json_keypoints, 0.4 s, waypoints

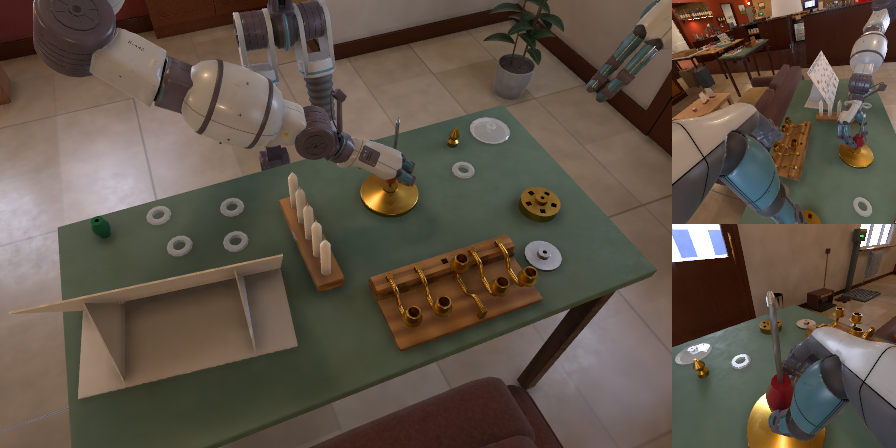R 529 96 97, -36 44 -82, 76 65 2, 42, tips 21 25 153, 34 87 155, 9 87 154. L 690 431 403, -28 -20 -94, -57 82 0, 119, tips 22 14 152, 30 -130 154, 6 -130 154. Base. Camera 1267 -291 941, -58 20 -79, 32 95 0
{"right": {"points": [572.2, 42.4, 195.4, 505.9, 75.8, 96.2, 553.0, 115.6, 97.3], "thumb": [20.7, 24.8, 153.3], "index": [33.7, 86.7, 154.7], "middle": [8.6, 87.0, 154.3]}, "left": {"points": [723.5, 454.6, 515.7, 650.7, 488.2, 402.5, 729.9, 373.9, 403.1], "thumb": [21.5, 13.6, 151.9], "index": [29.9, -129.6, 153.6], "middle": [5.8, -130.1, 154.5]}, "base": [0.0, 0.0, 0.000]}

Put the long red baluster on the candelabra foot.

{"right": {"points": [571.0, 41.8, 170.2, 510.7, 80.0, 71.0, 546.7, 110.3, 71.9], "thumb": [22.6, 49.0, 148.2], "index": [32.3, 74.1, 151.7], "middle": [8.0, 75.9, 150.9]}, "left": {"points": [723.4, 454.6, 515.5, 650.5, 488.1, 402.3, 729.7, 373.8, 402.9]}}
